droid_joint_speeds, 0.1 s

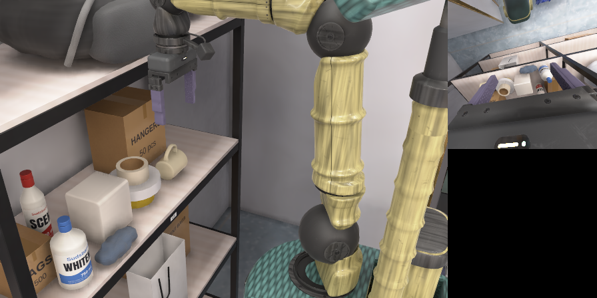R joints -29 -1 -31 92 -1 89 -2, 403 -18 1530, 0 0 -100, 0 100 0, 110. Torso joints 924. Camera -38 691 1887, 37 -79 -48, -91 -42 0

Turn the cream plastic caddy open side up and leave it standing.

[0.00, 0.00, 0.00, 0.00, 0.00, 0.00, 0.00, 0.05, 0.000]
